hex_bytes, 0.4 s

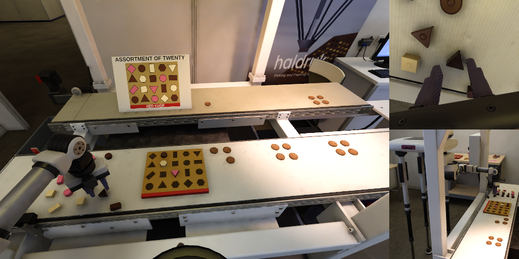R -334 564 306, 0 100 -1, 82 0 57, 36. Base. Head -4 42. Camera 605, 0 67 74, 100 0 0

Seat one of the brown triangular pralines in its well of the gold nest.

8087F48C7800800800AC0800800800800800
